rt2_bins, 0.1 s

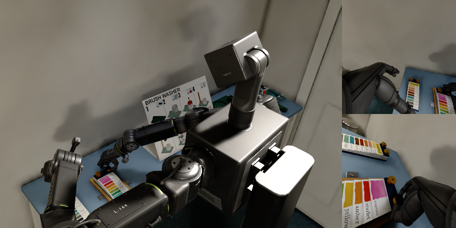R 600 14 43, 0 0 -100, 82 58 0, 9, tips 14 24 91, 15 54 92, 5 37 59, -8 35 51, -18 34 46. L 461 303 331, 17 -56 -81, -84 -51 18, 81, tips 12 11 103, 20 -89 104, 5 -90 106, -8 -34 55, -18 -33 50. Base. Camera -281 721 1157, 51 -64 -58, -74 -66 8

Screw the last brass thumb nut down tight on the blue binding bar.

0 128 128 128 128 128 128 223 128 124 129 128 133 129 128 128 128 128 128 128 128 128 128 128 128 128 128 128 128 0 128 128 128 128 128 128 128 128 128 128 128 128 128 128 128 128 128 128
